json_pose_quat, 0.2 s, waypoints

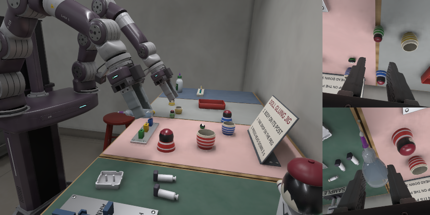R 613 -134 144, 46 8 -88, -16 99 0, 38. L 542 215 97, 55 6 -83, -11 99 0, 37. Base. Camera 909 -591 324, -44 84 -30, 88 47 1
{"right": {"position": [0.613, -0.134, 0.144], "rotation": [0.239, -0.079, 0.968, 0.020], "gripper": 0.038}, "left": {"position": [0.542, 0.215, 0.097], "rotation": [0.290, -0.052, 0.955, 0.014], "gripper": 0.037}, "base": [0.000, 0.000, 0.000]}

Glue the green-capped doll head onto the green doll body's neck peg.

{"right": {"position": [0.614, -0.135, 0.144], "gripper": 0.037}, "left": {"position": [0.543, 0.214, 0.097], "rotation": [0.290, -0.053, 0.956, 0.014]}, "base": [0.045, -0.027, -0.003]}
